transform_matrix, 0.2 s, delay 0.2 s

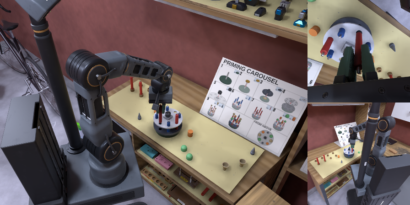R 320 151 170, 0 0 -100, -96 29 0, 13. Base. Camera 79 -675 922, 19 74 -64, 97 -26 -2
matrix: -0.289 -0.957 -0.005 0.320 -0.957 0.289 0.001 0.151 0.000 0.005 -1.000 0.170; gripper: 0.013
base: 0.000 0.000 0.000

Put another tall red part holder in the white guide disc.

matrix: -0.289 -0.957 0.008 0.319 -0.957 0.289 0.000 0.152 -0.002 -0.008 -1.000 0.160; gripper: 0.000
